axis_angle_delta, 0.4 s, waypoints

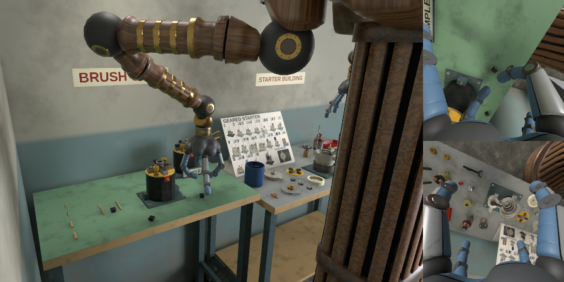R 390 -637 1060, 0 0 -100, 44 90 0, 195, tips 0 -110 179, 109 0 179, 0 109 179, -109 0 179. L 469 198 883, 0 0 -100, -45 -89 0, 28, tips 0 24 163, 146 0 158, 0 -24 162, -146 0 158. Base. Camera -393 791 1373, 77 -56 -31, -58 -81 3

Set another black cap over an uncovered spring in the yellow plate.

right position: 0.0 0.0 0.0; thumb: 0.0 0.0 0.0; index: 0.0 0.0 0.0; middle: 0.0 0.0 0.0; ring: 0.0 0.0 0.0
left position: -0.1 0.0 -6.9; rotation: 0.04 0.15 -0.99 0.5; gripper: 2.8; thumb: 0.0 -0.1 0.0; index: 0.0 0.0 0.0; middle: 0.0 0.0 0.0; ring: 0.0 0.0 0.0
base: 0.0 0.0 0.0
